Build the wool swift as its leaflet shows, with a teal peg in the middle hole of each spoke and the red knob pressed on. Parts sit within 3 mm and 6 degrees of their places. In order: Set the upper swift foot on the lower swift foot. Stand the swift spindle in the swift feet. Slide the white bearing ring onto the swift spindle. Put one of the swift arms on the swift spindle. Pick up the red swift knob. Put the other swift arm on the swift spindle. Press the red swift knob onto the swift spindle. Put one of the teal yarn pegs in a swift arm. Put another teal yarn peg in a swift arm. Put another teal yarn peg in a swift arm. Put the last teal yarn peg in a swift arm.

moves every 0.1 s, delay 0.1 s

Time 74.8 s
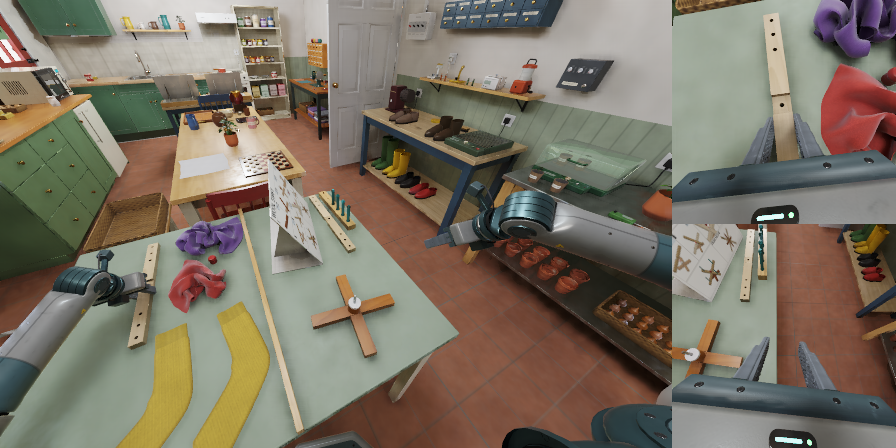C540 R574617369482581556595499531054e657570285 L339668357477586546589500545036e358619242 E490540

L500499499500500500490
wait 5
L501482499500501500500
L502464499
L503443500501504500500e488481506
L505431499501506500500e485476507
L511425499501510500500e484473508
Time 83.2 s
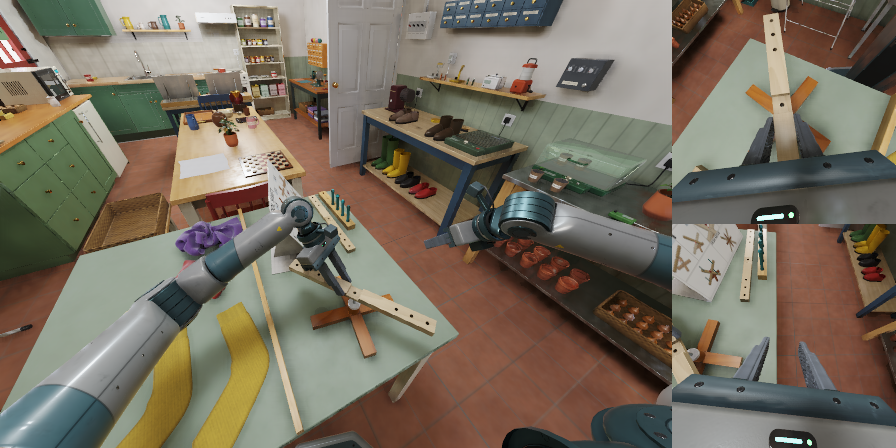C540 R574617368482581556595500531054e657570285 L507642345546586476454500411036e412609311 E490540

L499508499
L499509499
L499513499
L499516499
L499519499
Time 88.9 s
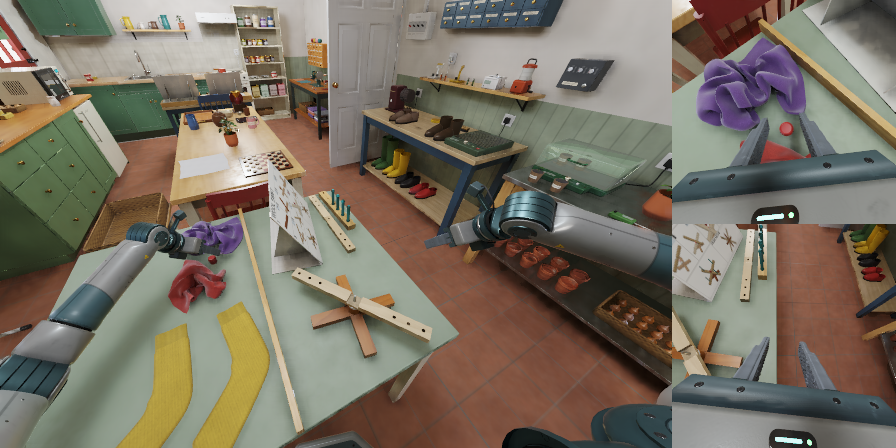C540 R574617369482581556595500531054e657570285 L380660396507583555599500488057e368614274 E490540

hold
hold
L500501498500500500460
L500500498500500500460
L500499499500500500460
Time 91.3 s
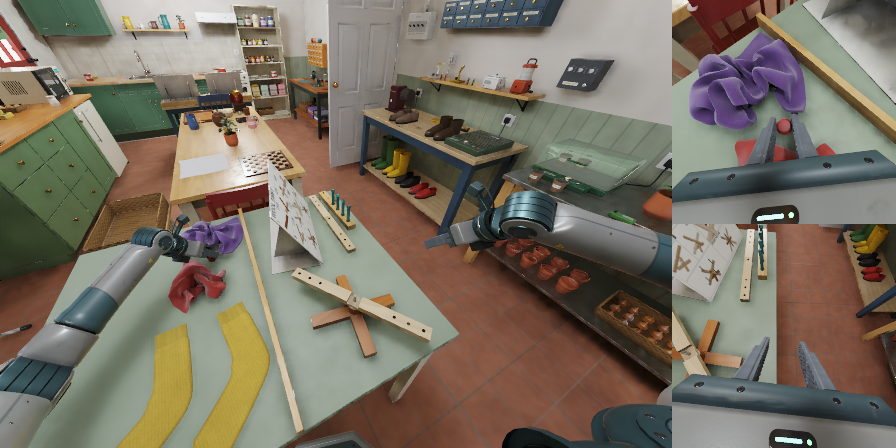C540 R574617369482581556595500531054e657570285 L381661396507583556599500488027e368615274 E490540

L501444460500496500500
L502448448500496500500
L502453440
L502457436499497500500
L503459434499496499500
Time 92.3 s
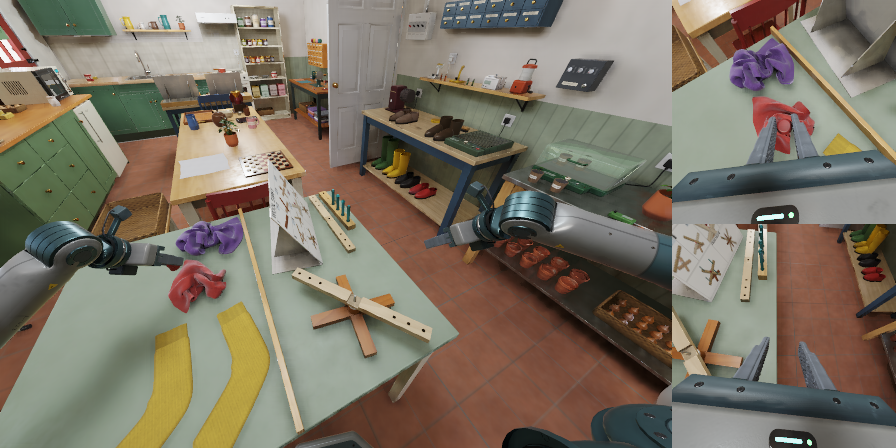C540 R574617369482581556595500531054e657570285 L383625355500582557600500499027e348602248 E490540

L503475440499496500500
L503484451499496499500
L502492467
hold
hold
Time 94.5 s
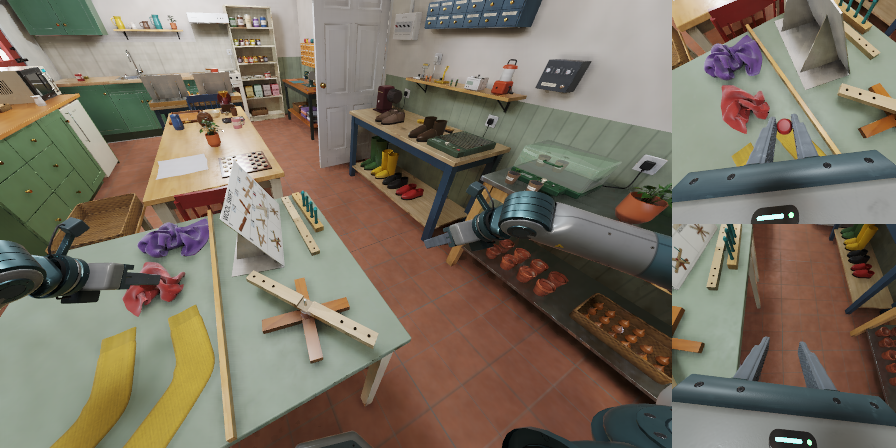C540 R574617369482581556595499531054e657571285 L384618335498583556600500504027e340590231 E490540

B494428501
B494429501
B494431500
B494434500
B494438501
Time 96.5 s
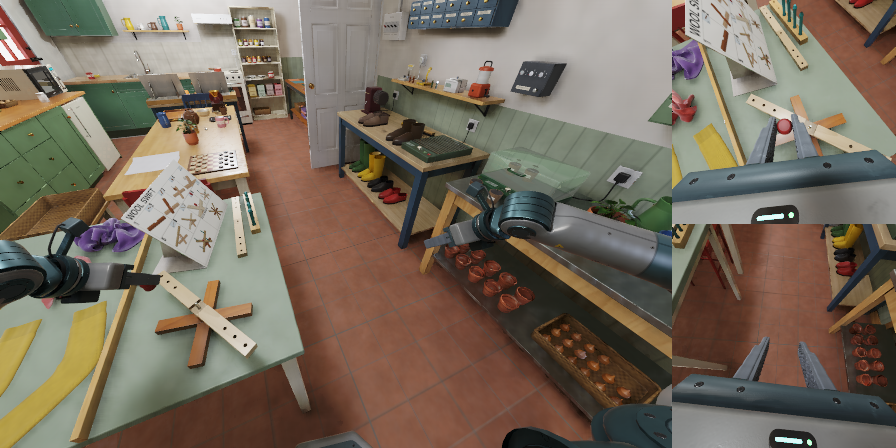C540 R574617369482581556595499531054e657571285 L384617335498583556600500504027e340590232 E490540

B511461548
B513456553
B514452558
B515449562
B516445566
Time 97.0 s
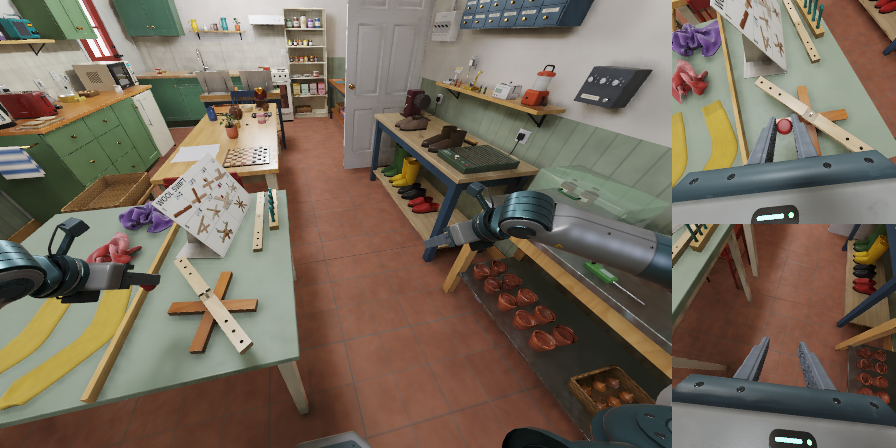C540 R574617369482581556595499531054e657571286 L384618335498583556600500504027e340590232 E490540

B518442571
B519439575
B520437578
B521434580
B522432582
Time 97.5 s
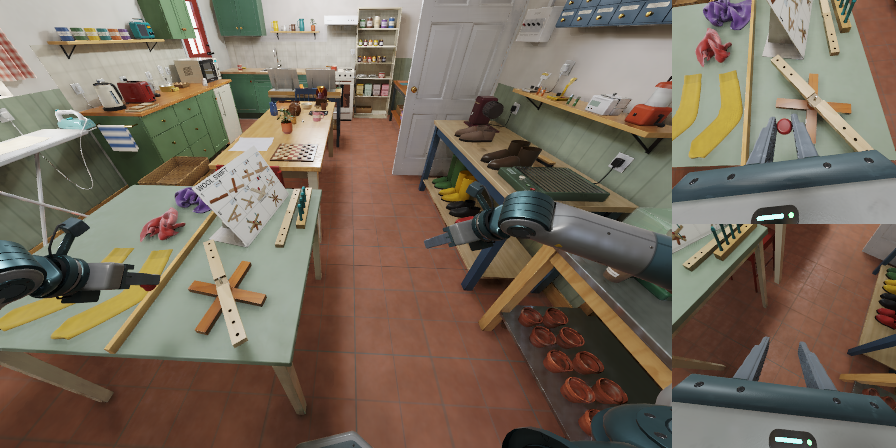C540 R574617369482581556595499531054e657571286 L384618335498583556600500504027e340590232 E490540

B522431584
B523430586
B523429587
B523429588
B523429588
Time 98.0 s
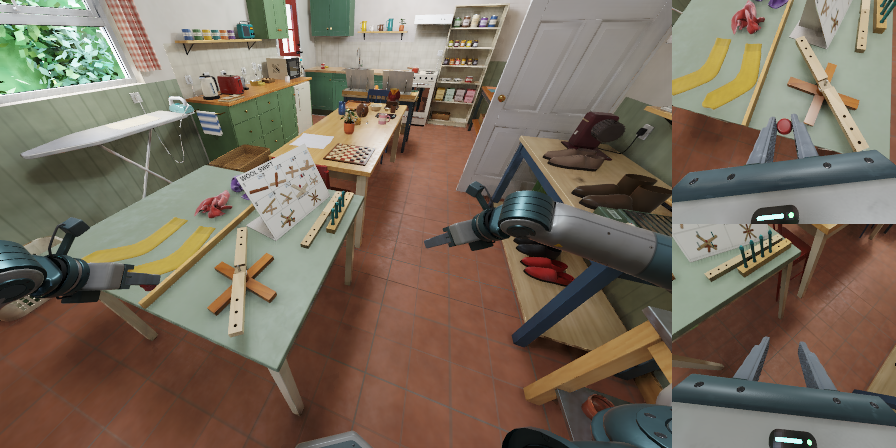C540 R574617369482581556595500531054e657571286 L384617335498583556600500504027e340590232 E490540

B524428588
B523429587
B523430586
B522431584
B522433582
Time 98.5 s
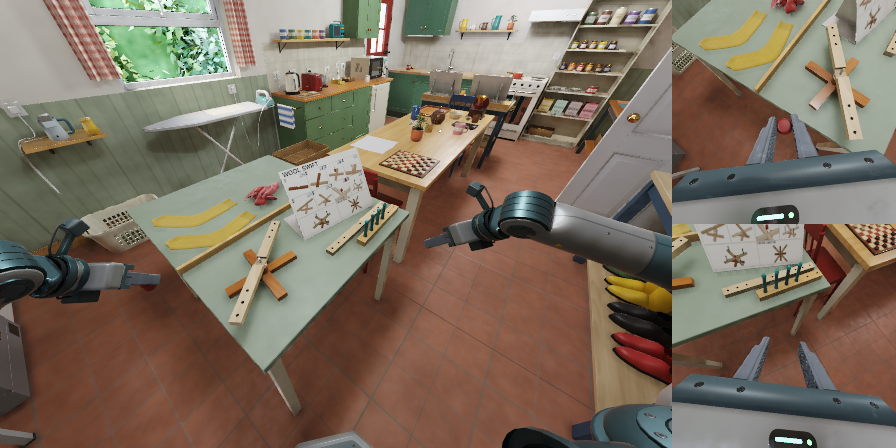C540 R574617369482581556595500531054e656571286 L384617335498583556600500504027e340590232 E490540

B521435580
B520437577
B518440574
B517443570
B516446566
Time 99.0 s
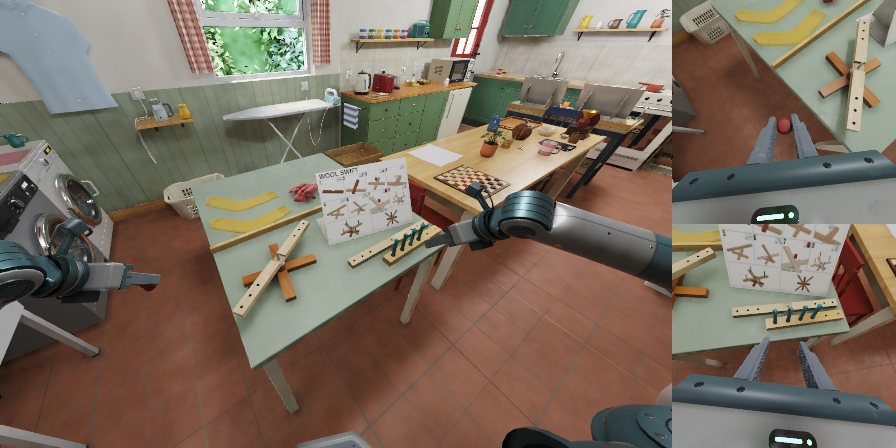C540 R574617369482581556595500531054e657571285 L384617335498583556600500504027e340590231 E490540

B515450561
B514454557
B513457552
B511461547
B509466541
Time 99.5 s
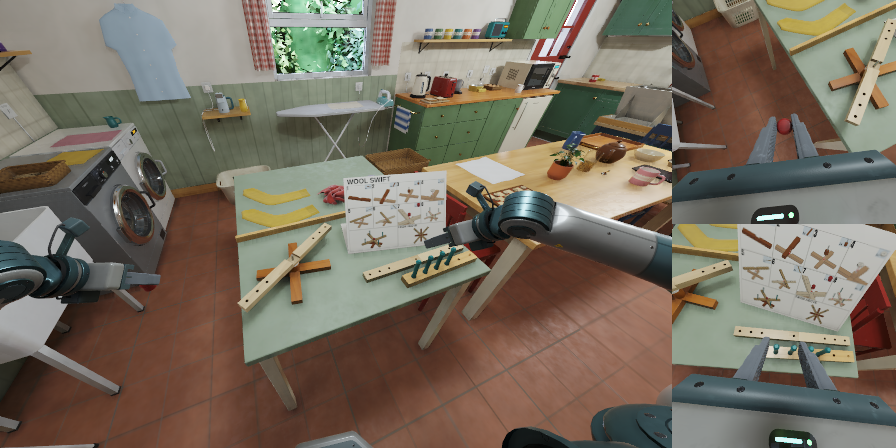C540 R574617369482581556595500531054e657571285 L384617335498583556600500504027e340590231 E490540

B508471536
B507475530
B505480524
B504485517
B502491511
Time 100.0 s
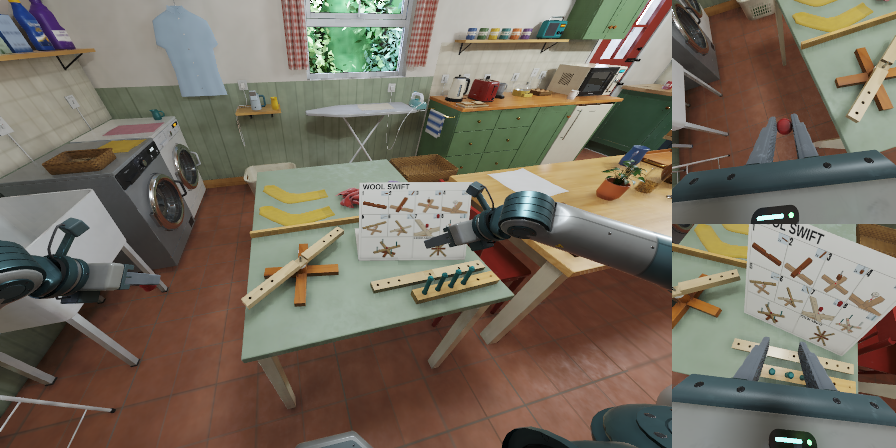C540 R574617369482581556595500531054e657571285 L384617335498583556600500504027e340590231 E490540

B501496506
hold
hold
hold
hold
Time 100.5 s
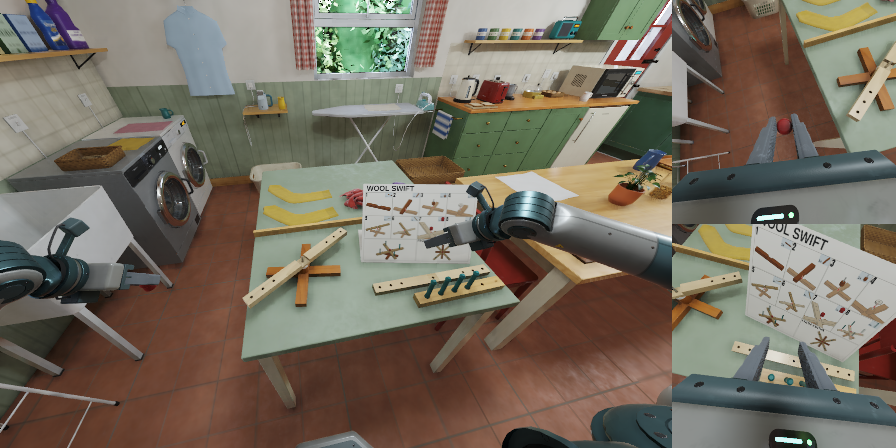C540 R574617369482581556595499531054e657571285 L384617335498583556600500504027e340590231 E490540

hold
hold
hold
R501501500500508500500
R502504501499516501500
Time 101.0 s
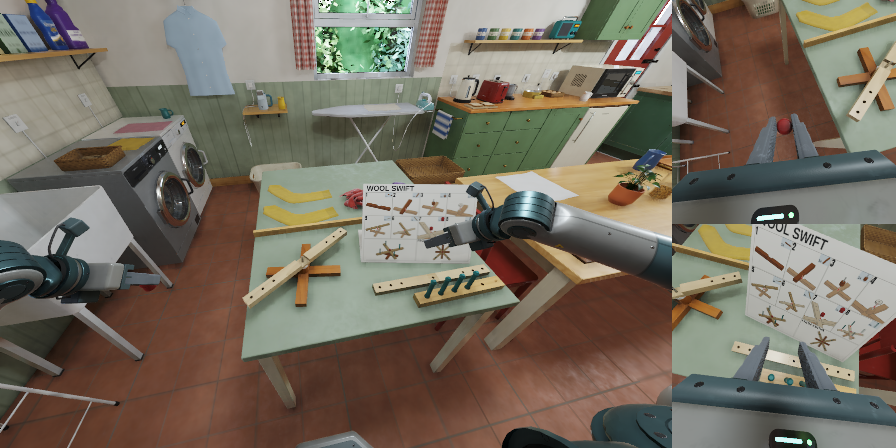C540 R574617369482581556595499531054e657571285 L384617335498583556600500504027e340590231 E490540

R503508501499522501500
R503510502498525501500
R503512502498526501500
R503513502498526501500
R503514501499526501500
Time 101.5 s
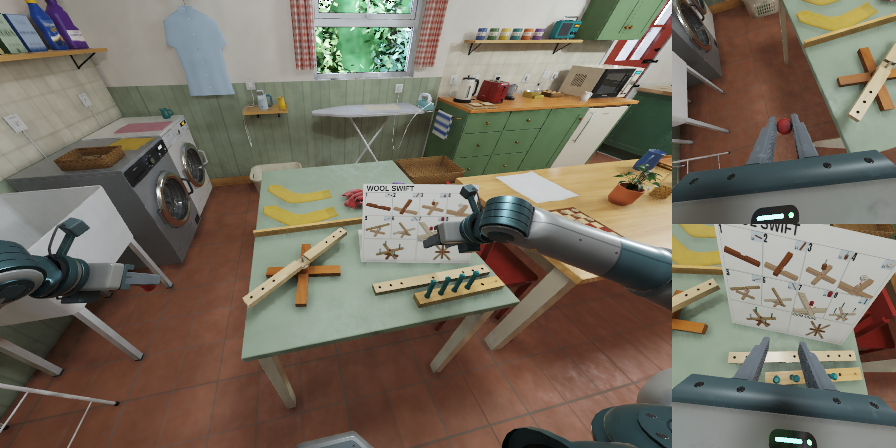C540 R575621370497582557600501502054e652578292 L384618335498583556600500504027e340590231 E490540

R504514501499526501500
R504515501499526500500
R503515501498526500500e472525527
R503515501498526500500e474516528
R502515501498527501500e477505528
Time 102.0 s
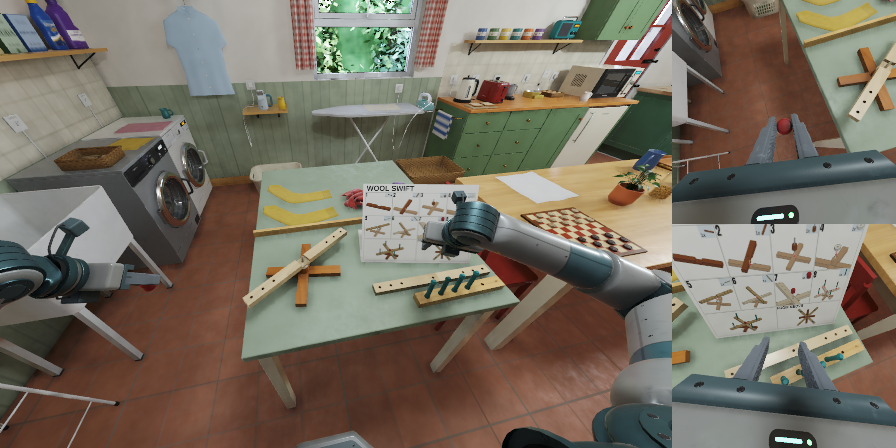C540 R576627371516583553595502468054e643589302 L384618335498583556600500504027e340590231 E490540

R503515500499527501500e480497527
R502515500499526501503e480493527
R502515500499526501500e482491526
R503515500498526501500e481489526
R503515499498526501500e481488525
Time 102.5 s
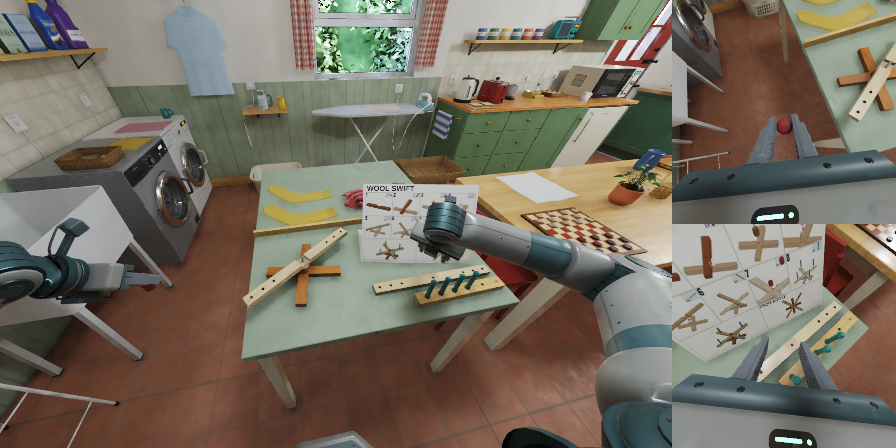C540 R577633371531585543578503437057e635589312 L384618335498583556600500504027e340590231 E490540

R502515499498526501500e482487524
R502515498498526501500e482486523
R501514499498526501500e483485522
R501514498498526501500e483484521
R501513498498526501500e483484520
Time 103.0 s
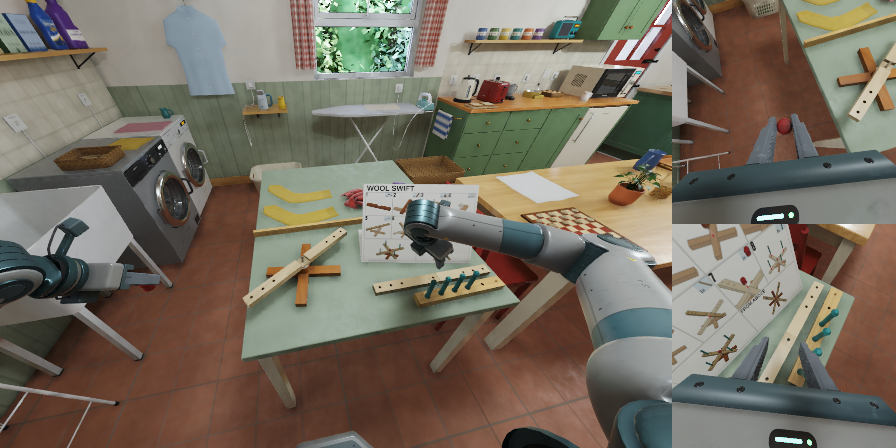C540 R578639371543586527551501414057e629584321 L384617335498583556600500504027e340590231 E490540

R501513498499526501500e484482519
R501511498499525501500e486482517
R501507498499518501500e489485513
R501503498
hold
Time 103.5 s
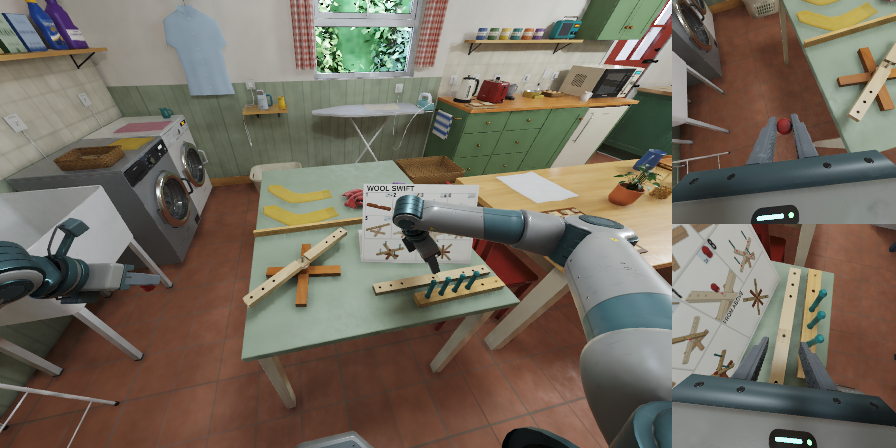C540 R578644371548587511523500403057e623578327 L384618335498583556600500504027e340590231 E490540

hold
hold
hold
R501516500e496499503
R501532500500501500500e495504503
R501549500e492514502
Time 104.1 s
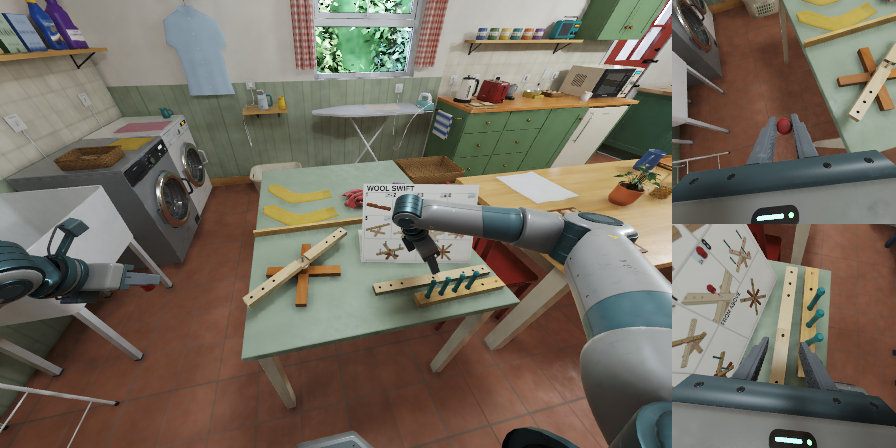C540 R578645370548587510521500402057e623576328 L384617335498583556600500504027e340590231 E490540

R501556500e492521500
R501553500e492523499
R501545499e493519499
R500529499e495514499
Re497508499
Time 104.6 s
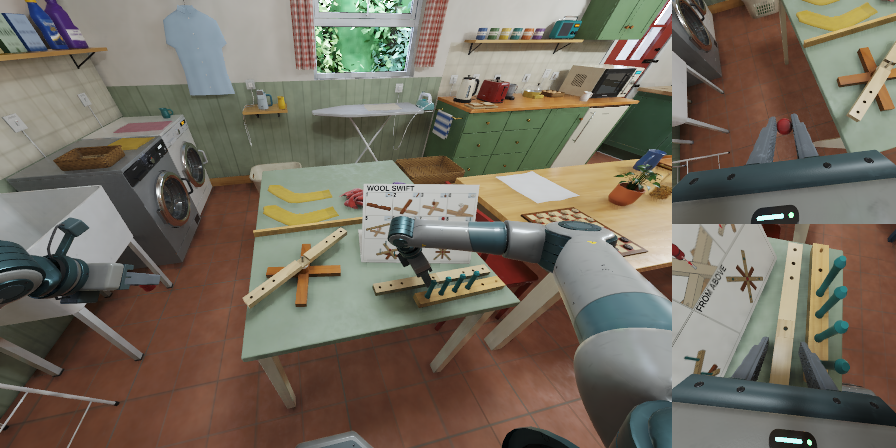C540 R578664371548587509519499402057e620583328 L384617335498583556600500504027e340590231 E490540

hold
R501501499501500500460
R501500499501500500460
R501500499500500500461
hold
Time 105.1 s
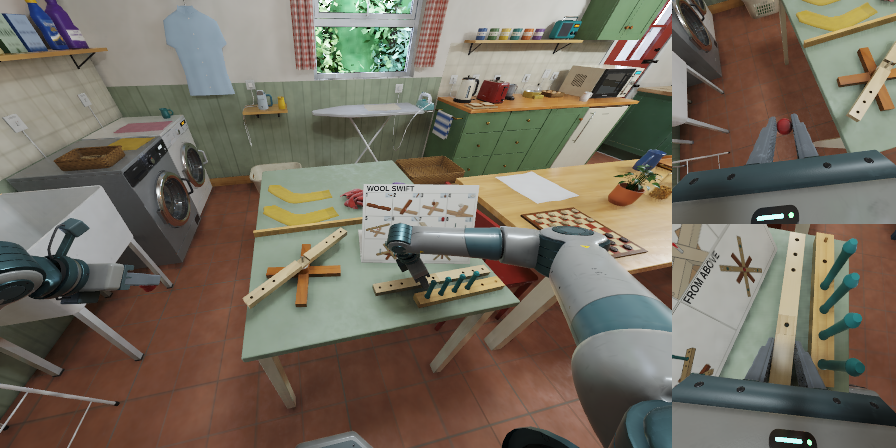C540 R578668371548587510520500402035e619585328 L384618335498583556600500504027e340590231 E490540

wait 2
R501483499
R500464500500499500500
R499443501501497500500
R497431500500494500500e509468503
R494424500500491500500e507456506
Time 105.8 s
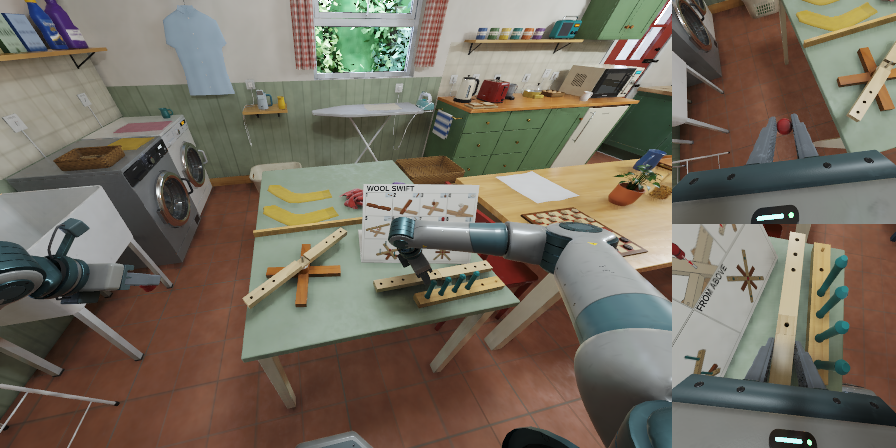C540 R578660371548587510521500402035e621581328 L384618334498583556600500504027e340590231 E490540

R492422500500490500500e503443509
R487422501500488499500e499432511
R483422501500486499500e494424510 Le501502502
R478424501500483499500e489425509
R473425501499480499500e487426506
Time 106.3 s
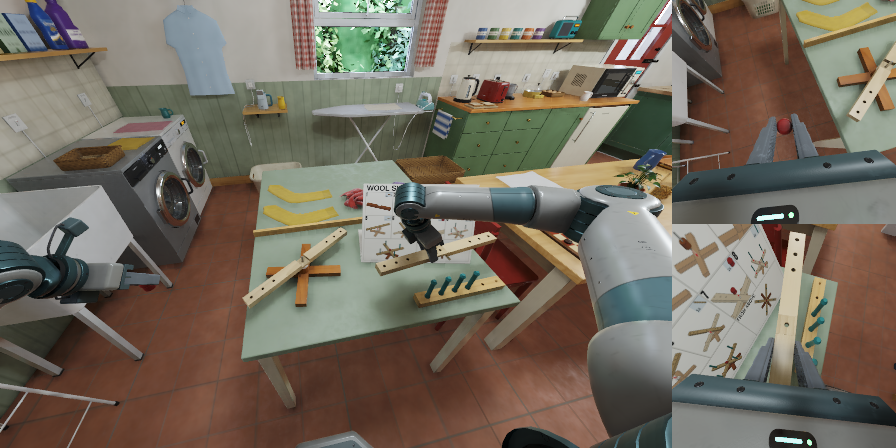C540 R574631372546587517534501406035e623560330 L384617335498583556600500504027e340590231 E490540

R467430502500478500500e485435504
R462435503500476500500e481438503
R459443503500474500500e479449503
R456450503500474499500e479458504
R455459502500473499500e479470505
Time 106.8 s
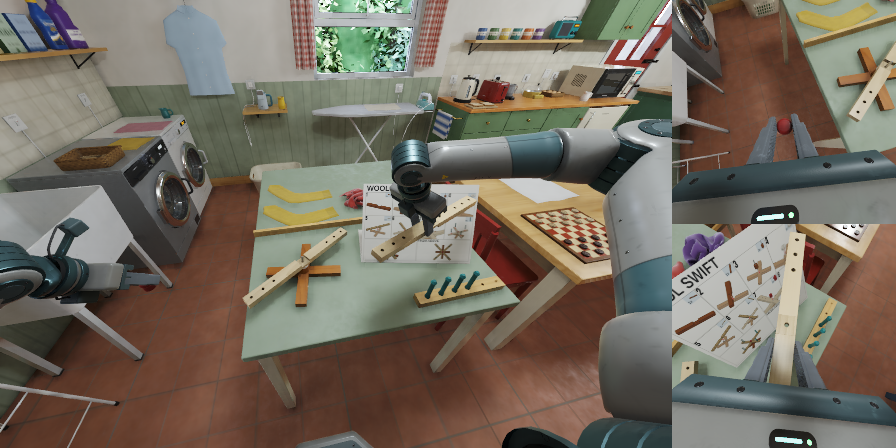C540 R562605373538587530561500420035e617534332 L384617335498583556600500504027e340590231 E490540

R454466502500473500500e480476505
R453472502501473500500e479484507
R453478502501474500500e480486507
R452483502501474500500
R452488502500474500500
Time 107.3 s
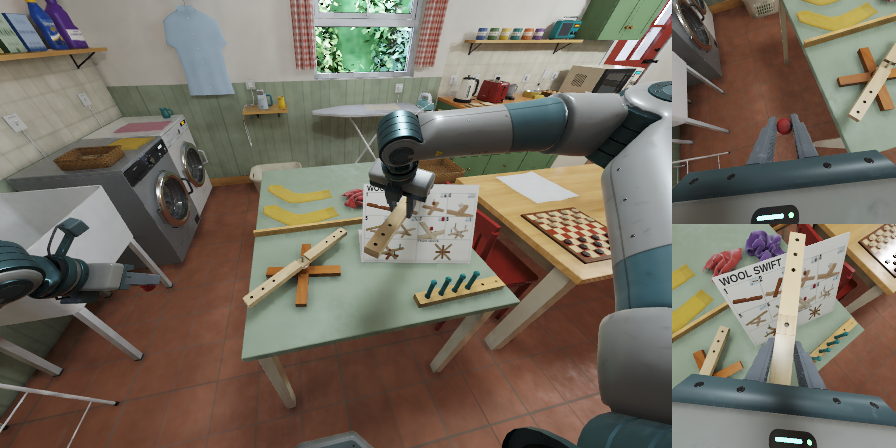C540 R544592374526587541585500447035e610525334 L384617335498583556600500504027e340590231 E490540

R452493502500473500500
R452497502501473500500
R452502501501473501500
R452505501501474501500
R451509500500474501500
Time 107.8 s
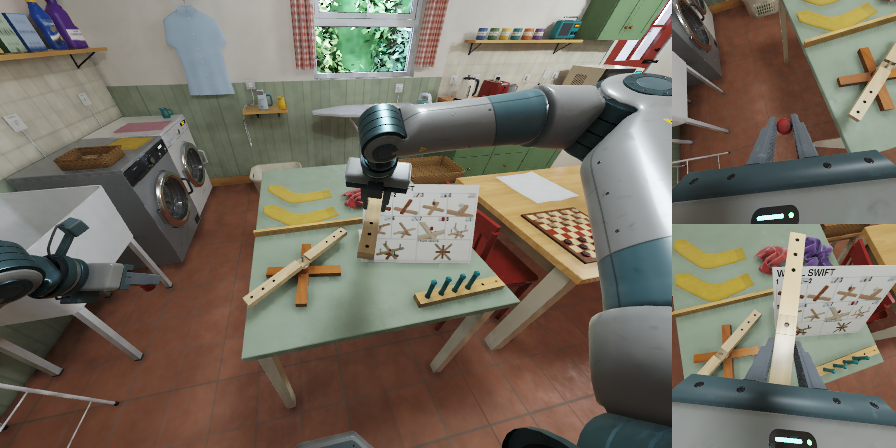C540 R525590375510587548598500480035e603524337 L384617335498583556600500504027e340590231 E490540

R452513500501474500500
R452518500501473500500
R453522499501473500500
R453527499500473501500
R454532499500473501500
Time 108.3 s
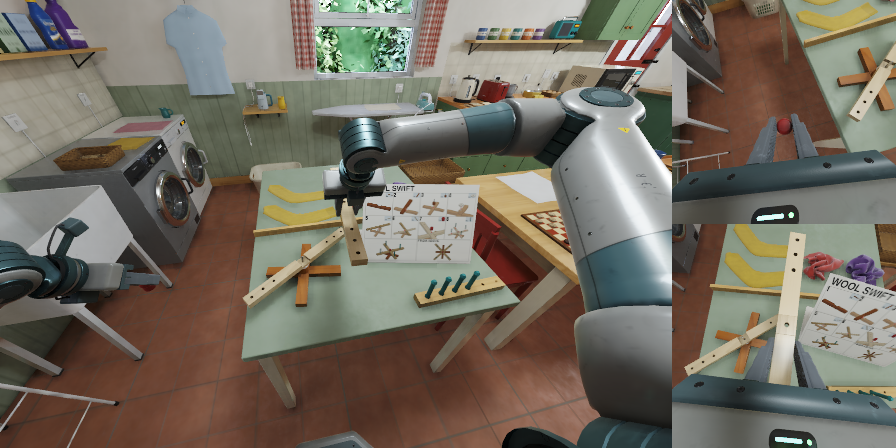C540 R506596376493587548599499516035e595529342 L384617334498583556600500504027e341590231 E490540

R456538499500473501500
R457545499501474501500
R460553498501474501500e483536510
R463560498501475501500e484539509
R470566497501477501500e486543508
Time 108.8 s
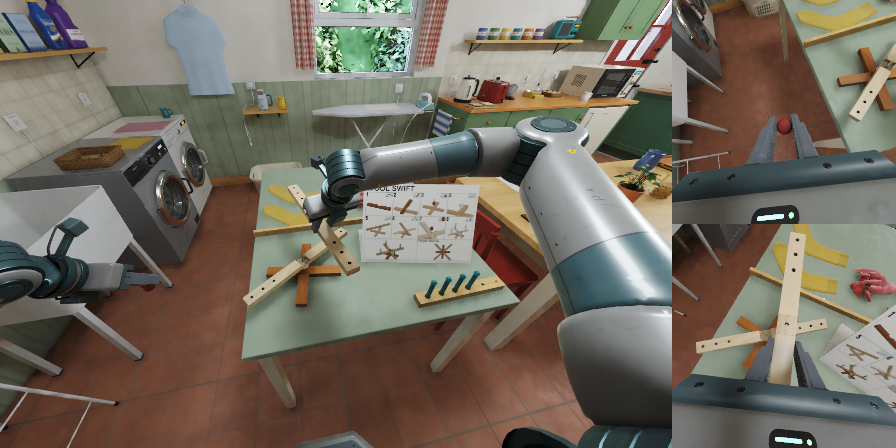C540 R488611376476587542587500550035e589540346 L384617334498583556600500504027e341590231 E490540

R476568498500480501500e488546506 Le501499501
R484564497500484500500e490543504
R491555497500488500500e493536502
R496536498 Le501502503
R500519499501496501500
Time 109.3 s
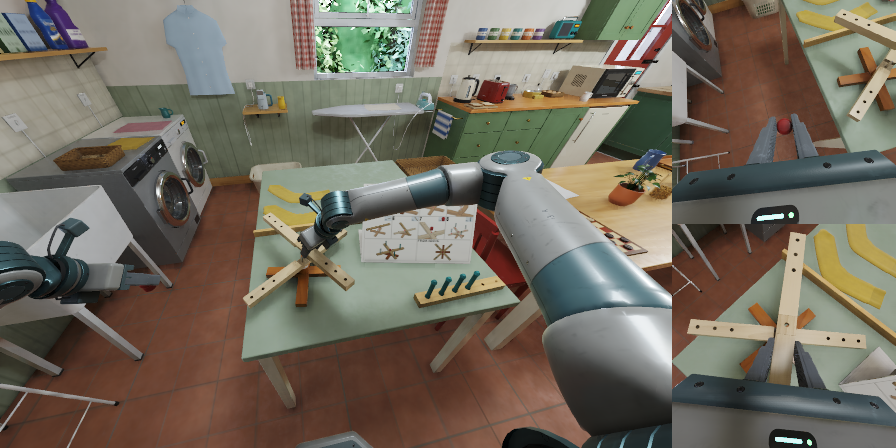C540 R478636375466588534571500571035e584556348 L384617334498583556600500504027e340590231 E490540

hold
hold
hold
hold
hold
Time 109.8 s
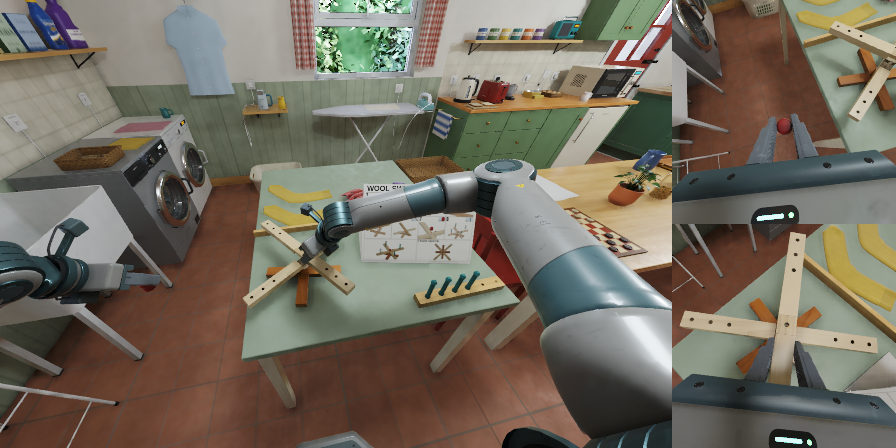C540 R478642375464587533568500573035e584559348 L384618334498583556600500504027e340590231 E490540

R501498499
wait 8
R502498497
R502499495
R502504495
R501510496
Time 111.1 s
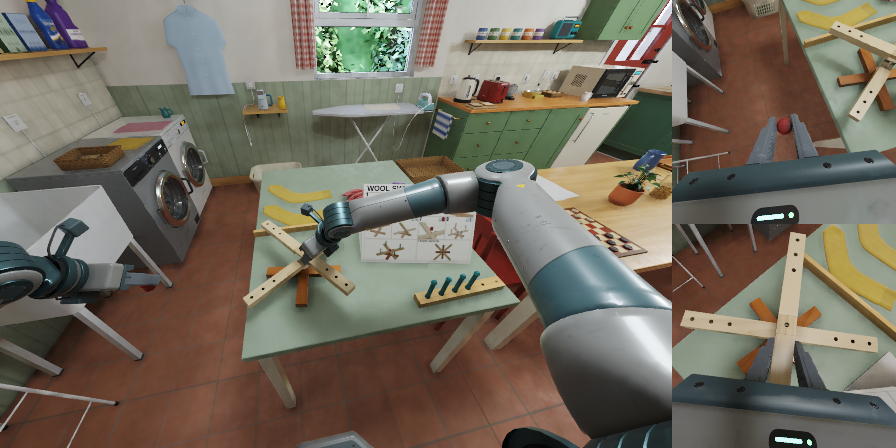C540 R478642374464587533568500573035e584559348 L384618334498583556600500504027e341590231 E490540

R501512498
R501512499
R501510500
R501510499
R501514499
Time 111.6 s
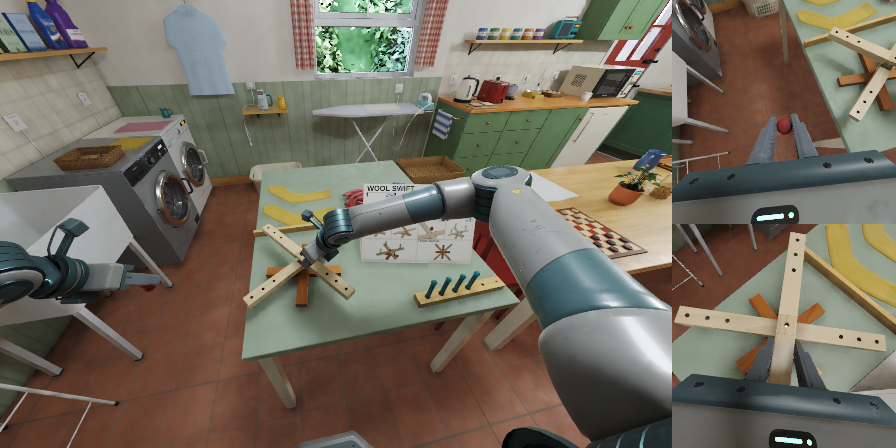C540 R478646374464587533568500573035e584562348 L384618334498583556600500504027e341590231 E490540

R501518499
R501517499
R501513499
hold
R501502499
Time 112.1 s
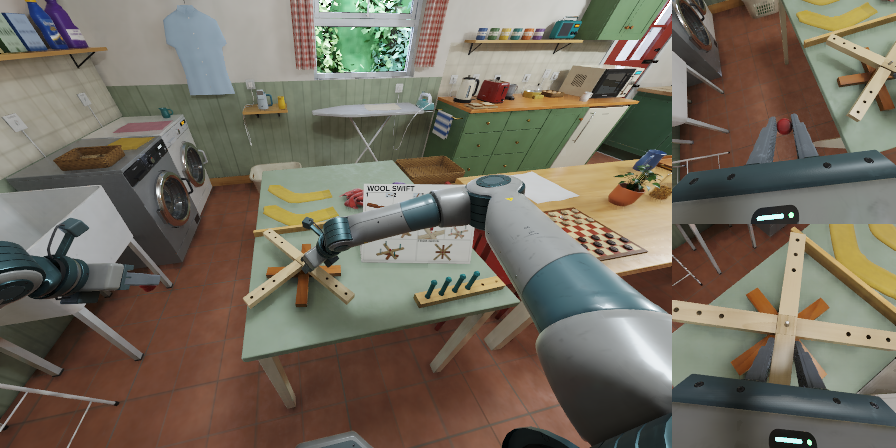C540 R478653374464587533568500573035e584567348 L384618334498583556600500504027e341590231 E490540

hold
hold
R501499499500500500521
hold
hold
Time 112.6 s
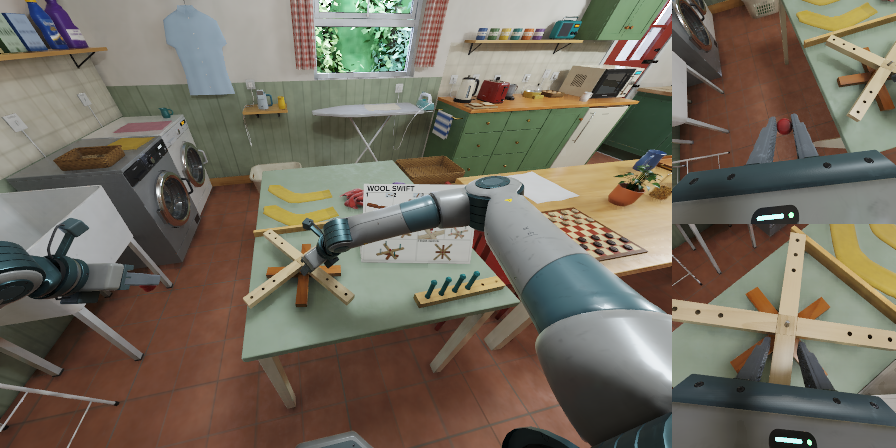C540 R478653374464587533568500573056e583568348 L384618334498583556600500504027e341590231 E490540

hold
R502497499
R505485499501501500500
R512472499501503501500e511483499
R528464498501506501500e527478495
R546464497501509501500e543478489 L504499500
R560467496502510501500e555481483 L516501507500503500500
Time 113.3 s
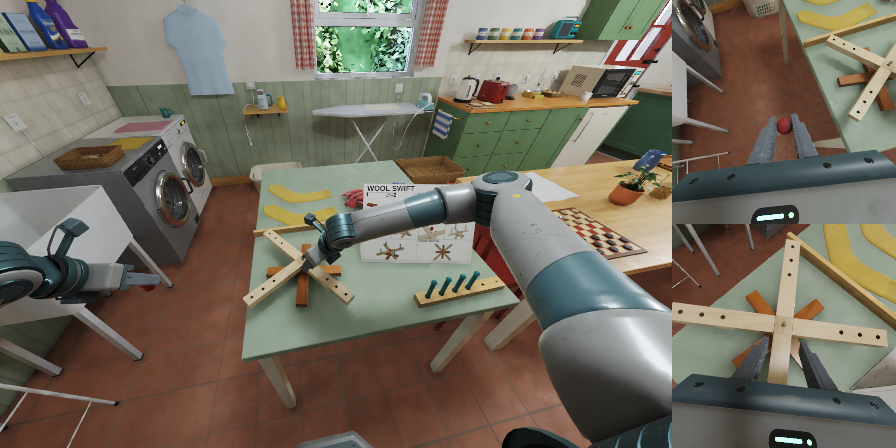C540 R481647374465587535570500572056e587564347 L384618334498583556600500504027e341590231 E490540

R568469496502510501500e559482478 L532504515500505500500
R571472495502510501500 L549508525500508500500
R571473496502510501500 L560511532500508501500
R571474495502510501500e563486465 L567512536500509501500
R572475495502509501500 L571512537500509500500
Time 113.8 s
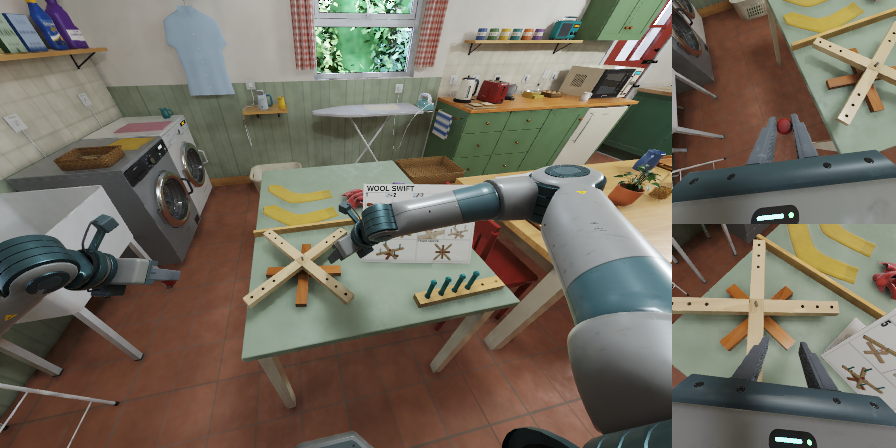C540 R505635373468585542579499562056e609558339 L396620341502583556600500498027e346599244 E490540

R572476494501509501500e560486456 L572512536501508500500
R573477494501509501500e558489452 L572513536501508500500
R572477494501510501500e556489449 L571513536501508500500
R572477494502510501500e553493445 L570514537500508500500
R572478494502510501500e550495442 L570514536500508500500
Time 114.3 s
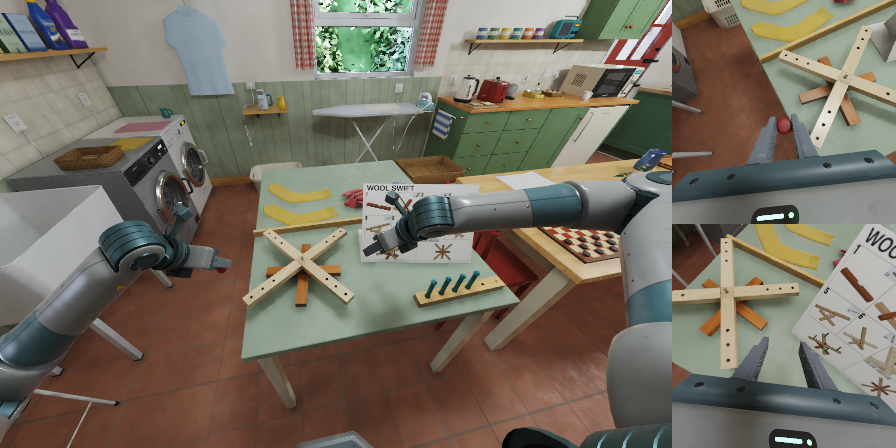C540 R533626371472584547586499551056e633552322 L422625356507583555599500487027e363611269 E490540

R573479494502510501500e549498437 L570515536500508500500
R572480494502510501500e544500436 L570515536501509500500
R570483494502511501500e538503438 L570516536501509500500
R561489494502510501500e529505446 L569518535501509500500
R549494495502510501500 L566519534501508499500
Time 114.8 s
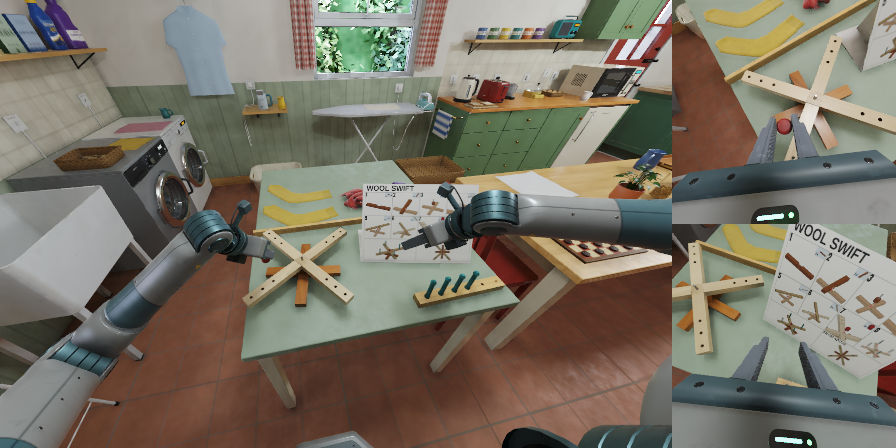C540 R561618369477582553592500539056e652552297 L449632370513583553597500476027e382617288 E490540

R532498497 L557520529501508499500
L544519523501507499500
L527514514
L513508507
L505503502
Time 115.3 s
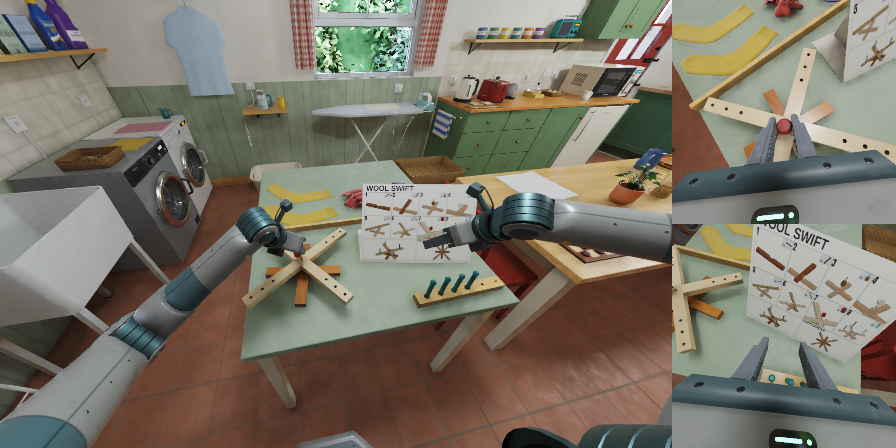C540 R573617369481581556595500532056e657553286 L470639381518583552594500466027e397619297 E490540

L501500500500501500500
hold
hold
hold
hold
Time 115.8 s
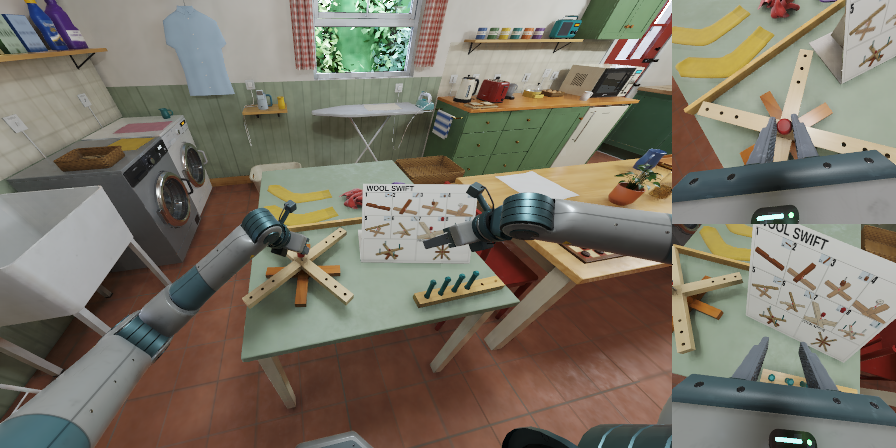C540 R574617369481581556595500531056e658553286 L471640382519583552594500465027e399619298 E490540

R498499498 L498499498
R497499498
hold
hold
hold
hold
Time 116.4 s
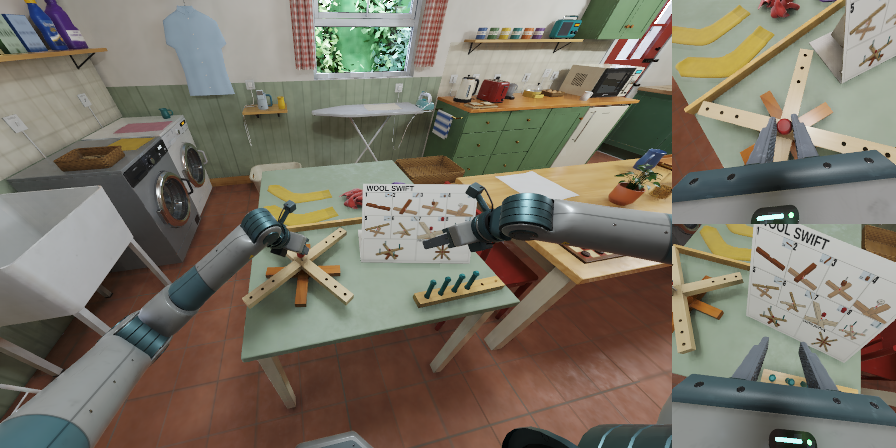C540 R573617368481581556595500531056e657553286 L471640382519583552594500465027e398619297 E490540

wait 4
L499499499
hold
L499501500
L499503500500500499500
L500505500
L500507499
L500508499
L499509499
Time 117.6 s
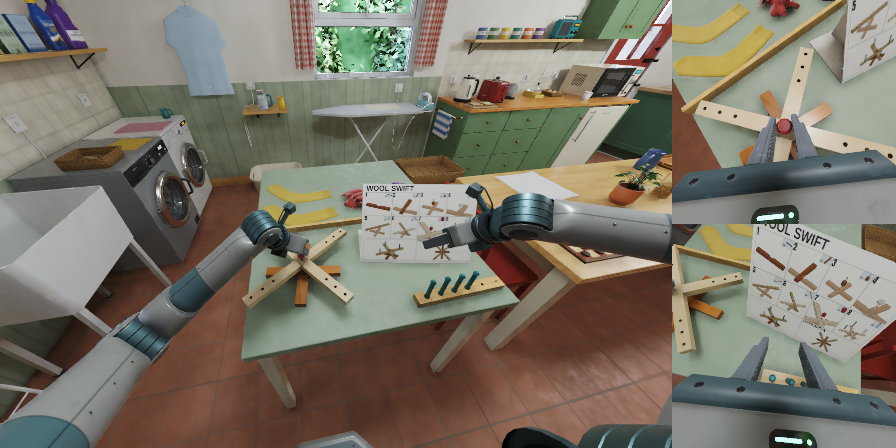C540 R573617368481581556595500531056e657553286 L471642382520583552594499465027e398620297 E490540

L499508499
L499507499
L499506499
L499507499
L499509499
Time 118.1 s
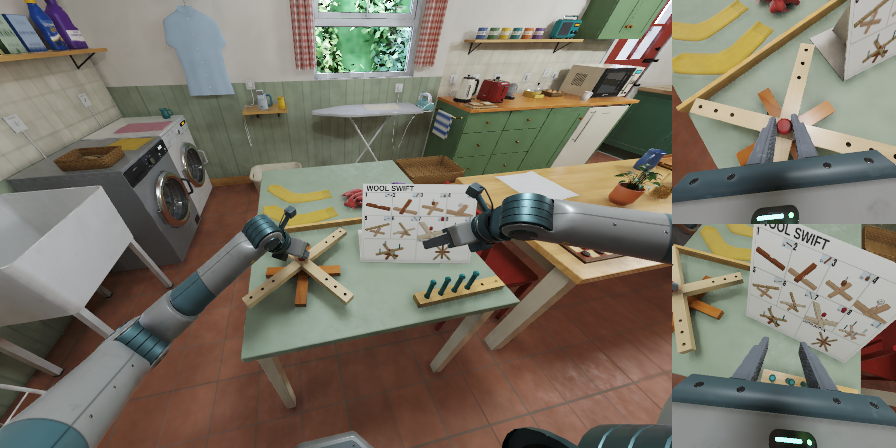C540 R573617368481581556595500531056e657553286 L471645383520583552594499465027e398621295 E490540

L499510499
L499512499
R499499500 L499514499
hold
L498512499
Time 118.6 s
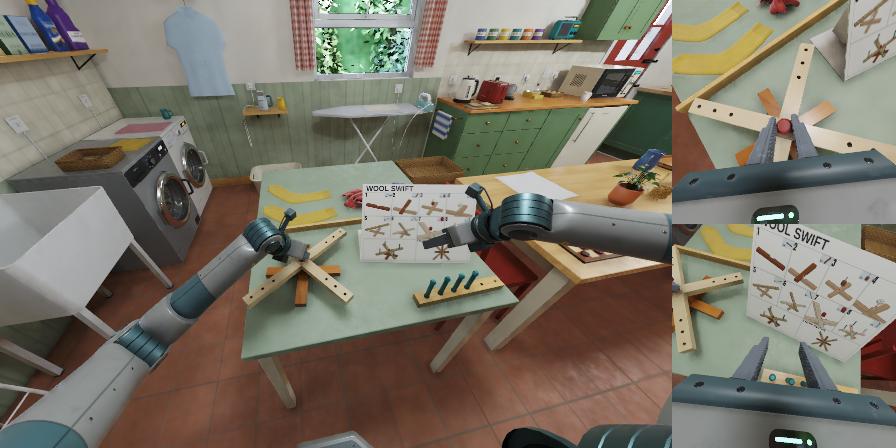C540 R573617369481581556595500531056e657553287 L471646383521582553594500465027e398622295 E490540

L498508499
L498503499
L498499499
L498496499
L499494499
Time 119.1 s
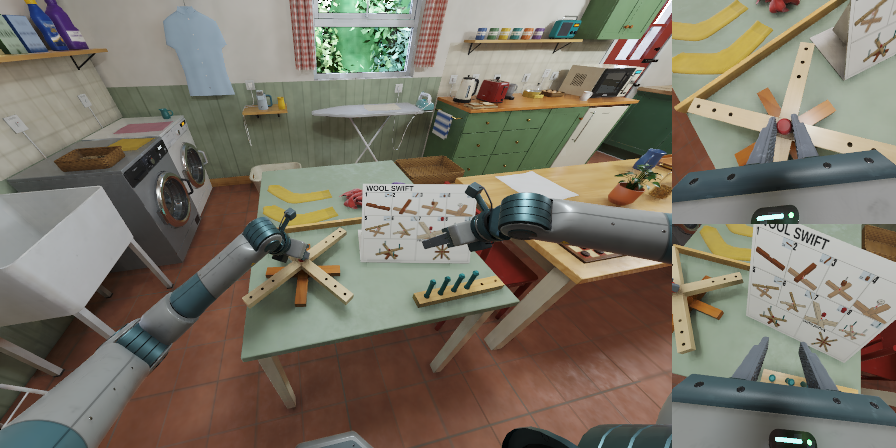C540 R573618369481581556595500531056e657553287 L471647383520583552594499465027e398622295 E490540

L499493499
hold
L499493498
hold
hold
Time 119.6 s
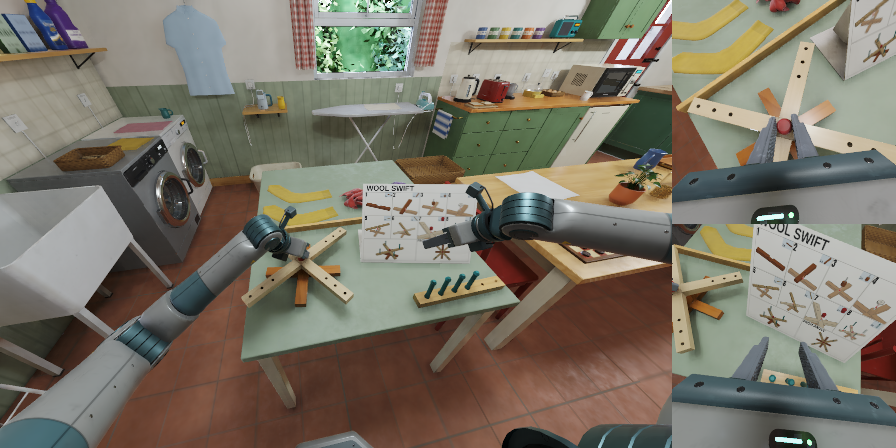C540 R573617368481581556595500531056e657553286 L471645382520583552594500465027e398621295 E490540

hold
hold
L500500499
L500503499501500500529
hold
hold
